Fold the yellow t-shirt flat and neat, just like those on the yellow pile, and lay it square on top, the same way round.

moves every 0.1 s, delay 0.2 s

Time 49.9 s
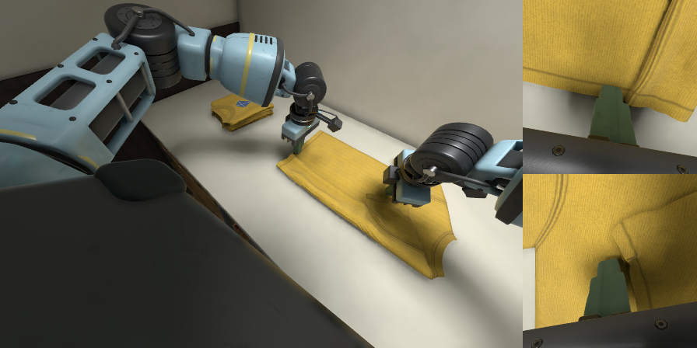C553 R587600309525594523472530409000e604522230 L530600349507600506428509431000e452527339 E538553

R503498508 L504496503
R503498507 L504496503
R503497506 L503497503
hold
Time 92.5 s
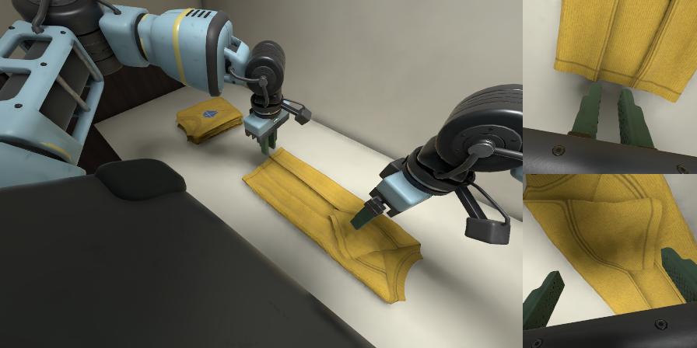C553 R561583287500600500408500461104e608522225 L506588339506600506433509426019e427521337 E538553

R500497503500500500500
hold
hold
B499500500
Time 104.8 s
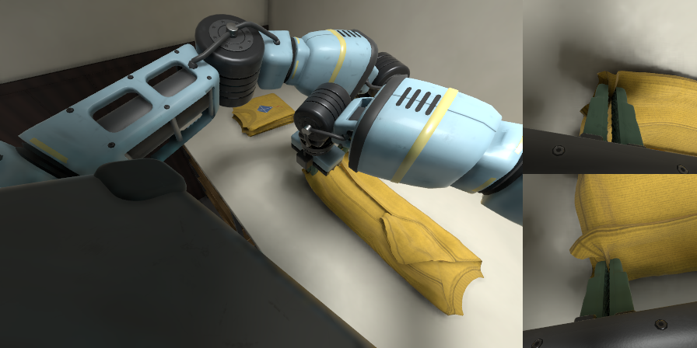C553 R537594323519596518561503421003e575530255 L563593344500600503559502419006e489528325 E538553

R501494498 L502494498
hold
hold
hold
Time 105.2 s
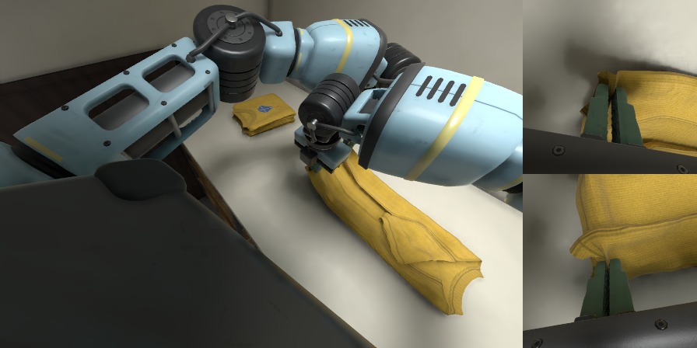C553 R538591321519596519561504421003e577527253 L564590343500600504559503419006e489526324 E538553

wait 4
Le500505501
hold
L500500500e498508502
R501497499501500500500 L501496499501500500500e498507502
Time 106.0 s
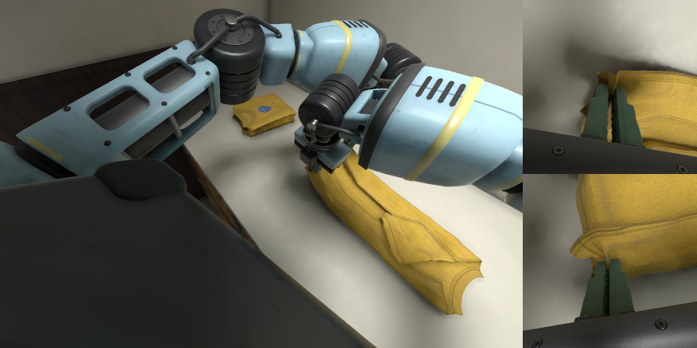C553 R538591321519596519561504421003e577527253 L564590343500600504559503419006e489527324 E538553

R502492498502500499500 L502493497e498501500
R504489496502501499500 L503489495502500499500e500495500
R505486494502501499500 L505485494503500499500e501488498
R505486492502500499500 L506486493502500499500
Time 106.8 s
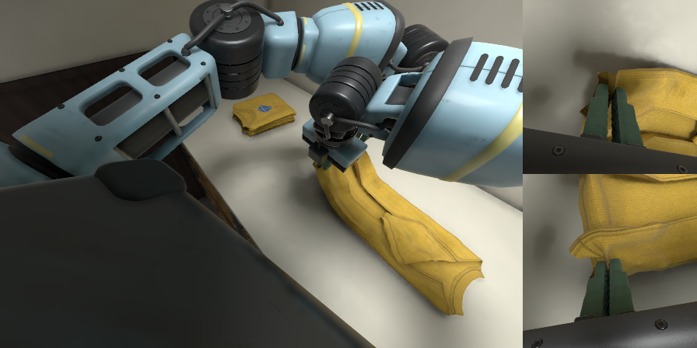C553 R541582317522595524560506420003e582522250 L567581339502600509559506419006e490524323 E538553

R510485485504501499500 L510485485504500499500
R512486483503500499500 L512485483504501499500
R513487482503500499500 L512487482504501499500
R513489481504500499500 L513489481504500499500
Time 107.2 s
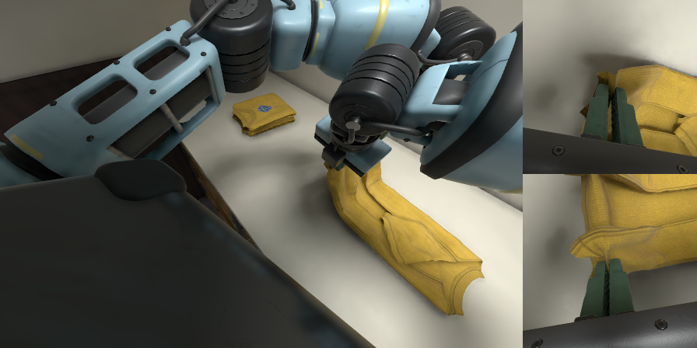C553 R545575311524593529560510420003e588517244 L572574332504599515559510420006e492520320 E538553

R513491481504501499500 L513491481504500499500
R513493481503501500500 L514493481503500499500
R514494482503500500500 L514494482503501500500
R513496483503500499500e515494481 L513495483503501500500
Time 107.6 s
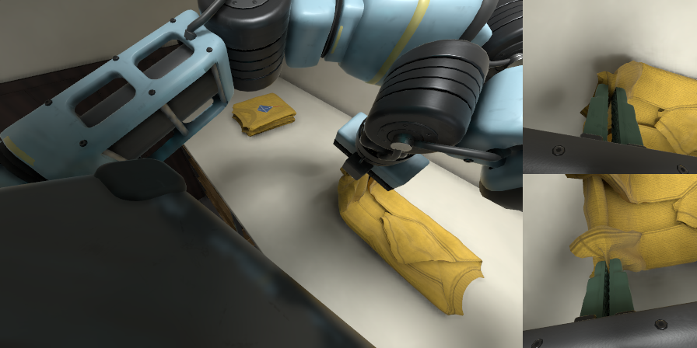C553 R551571303525590534559514421003e596514236 L577569324505598521558514420006e497516315 E538553

R512497483e513494482 L512496483503500500500
R511497485502500500500 L511498485503500499500
R510498487 L510499487
R507499492501501500500 L507499492501500500500
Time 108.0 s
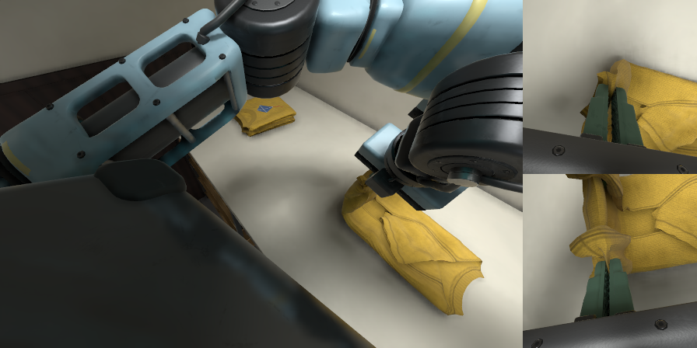C553 R557569295526589538559516421003e602511228 L583567316506597525558517420006e502515308 E538553

R503500497
hold
hold
hold
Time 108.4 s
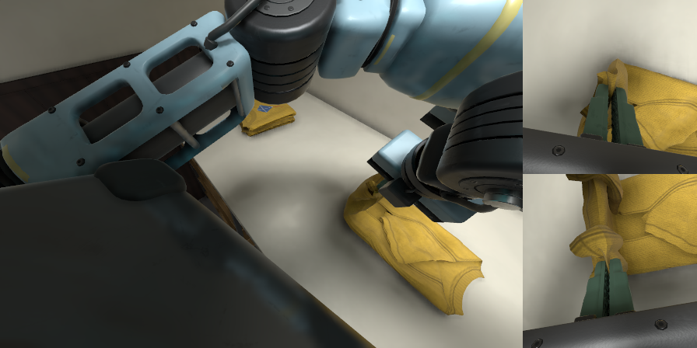C553 R559568292526588539559517421003e605511224 L585567313506596526558518421006e505515305 E538553

R499500501 L499500501
R496500504500499500500 L496500504 B499498497
R492500509500498500500 L491500510500499500500 B499495493
R488500512501497500500 L486500514500497500500 B498492489
R485500516501497500500 L483500519500497500500 B497489486
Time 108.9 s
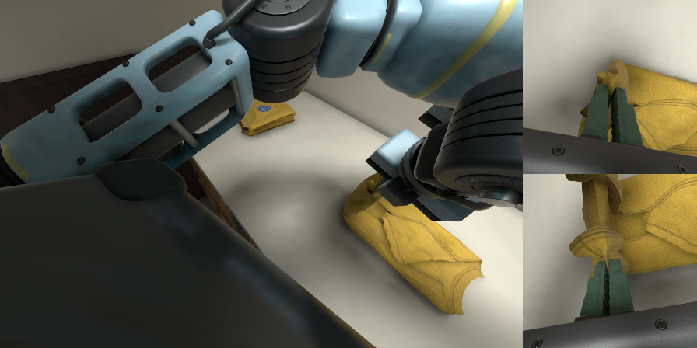C553 R558568293526588539559517421003e605511225 L585567314506596526558518421006e504515306 E538553

R482500518500497500500 L480499521500497500500 B496488483
R480499519500496500500 L477499523500496500500 B496487482
R479500520501496500500 L476500523500496500500 B496487482
R480500519501496500500 L478500522500497501500 B496487483
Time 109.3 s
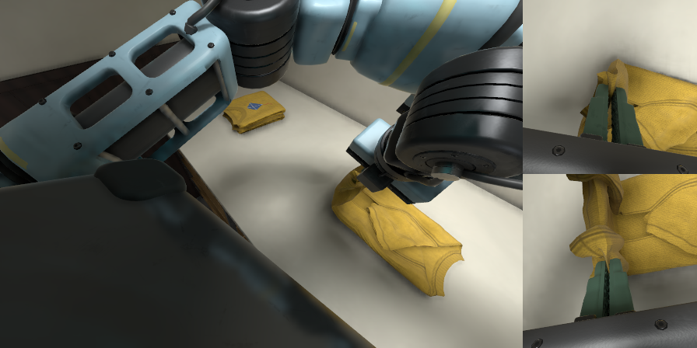C553 R552568300525588540563517424003e600512231 L577567322505596526561517423006e497514313 E538553

R482500516500497500500 L480500519500497501500 B496489484
R485500513500498501500 L483500515500497500500 B497491486
R489500510500498500500 L487500511500498500500 B498493490
R494500506e495497503 L493501507 B499496495
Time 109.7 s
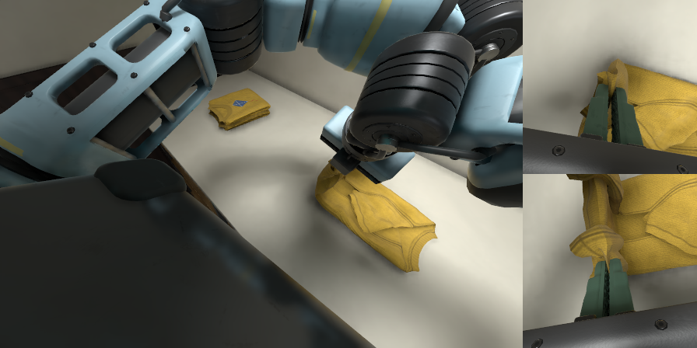C553 R543568308522588541567517427003e592513239 L567567332504596526565518426006e488513320 E538553

R496500503e495495502 L495501504 B500499498
R493500502500499501500e497499502 L492500502500499500500 B502499497
R489500501500498500500 L488500503500498500500 B504498493
R486500501500498500500 L484500504500498500500 B506498488
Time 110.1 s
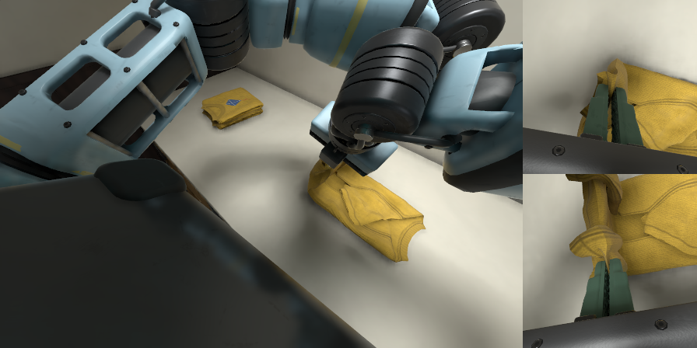C552 R540568311522588542568517429003e589512242 L563567335503596526567518428006e485512323 E538553

R482500502500497500500 L479500504500497500500 B508497485
R477500502500496500500 L474499505500496500500e478491508 B509496483
R475500501500496500500 L472500505500496501500e476492508 B510495481
R475500500500496501500 L471500503500496501500 B511495479
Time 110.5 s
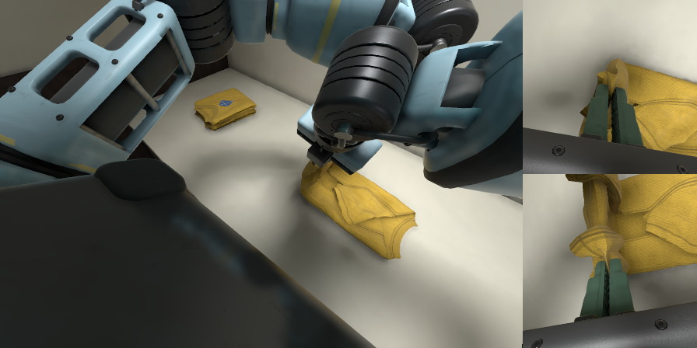C552 R534568311520588542571517431003e586512244 L556567336503596527569517430006e478511327 E538553

R475500501500496501500 L472500503500496500500 B511495480
R476500501500496500500 L473500504500496500500 B510496481
R478500500501497500500 L475499503500497500500 B508496483
R483500499501498500500 L480499501500497500500 B507497486
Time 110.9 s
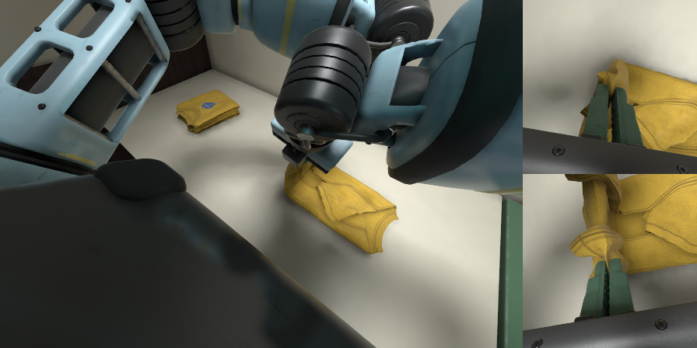C553 R523568312517589543574517436003e579512248 L544567338501596527574518435006e467509330 E538553

R488500499500498500500 L486500500 B505498490
R493500500 L492500501500499501500 B503498494
R496500500500499500500 L496500501
hold
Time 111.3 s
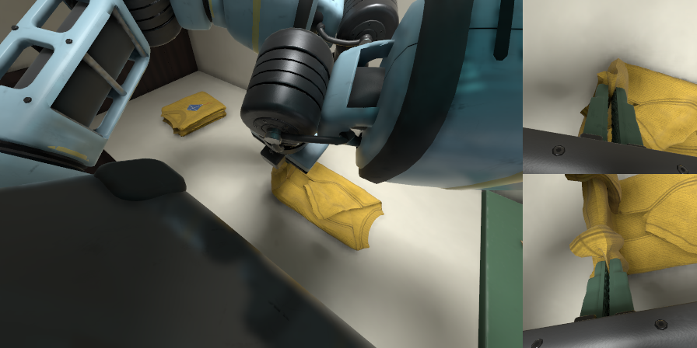C553 R515568312515588544577518439003e574512251 L535567339500596527576517438006e459508332 E538553

hold
hold
hold
hold
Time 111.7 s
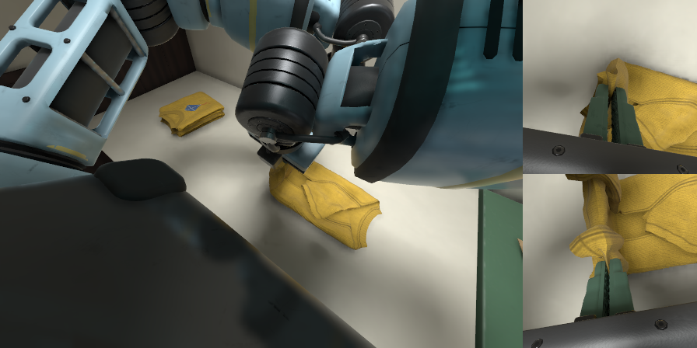C552 R514568312515588545577517439003e573512251 L534567339499596527576518438006e458508333 E538553

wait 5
B500497500
B500491500
B499483500
B499476500
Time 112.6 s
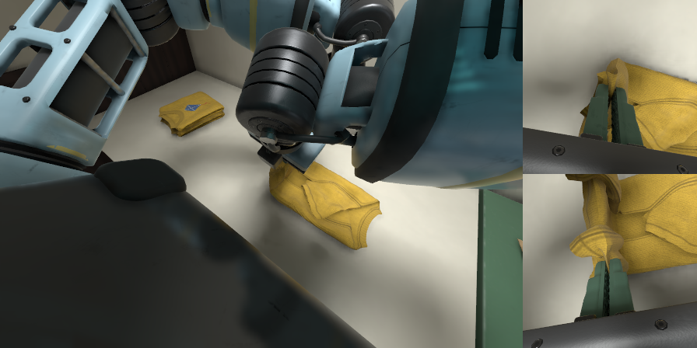C553 R514568312515588544577517439003e574512251 L534567339499596527576518438006e459508332 E538553

B499472500
B499472500
B499476499
B499484499
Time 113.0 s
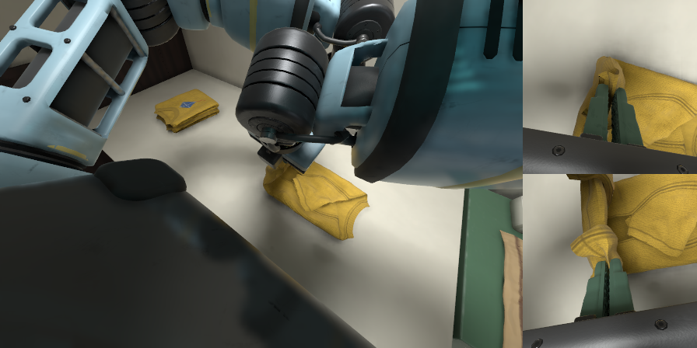C552 R514568312515588545577517439003e573512251 L534567339499596527576518438006e458508333 E538553

B499493500
hold
hold
hold
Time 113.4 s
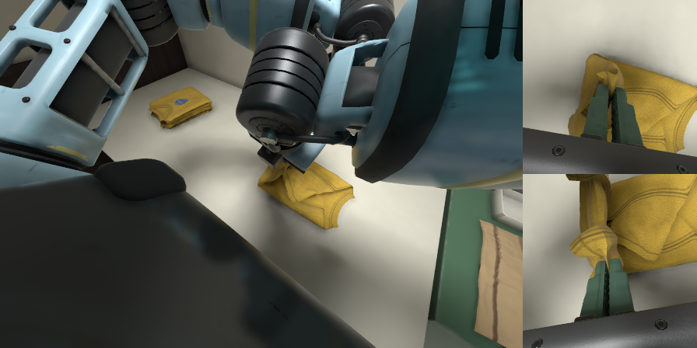C552 R514568312515588545577518439003e573512251 L534567339499596527576518438006e458508333 E538553

hold
hold
hold
R503502498501500502500 L503502497501500502500
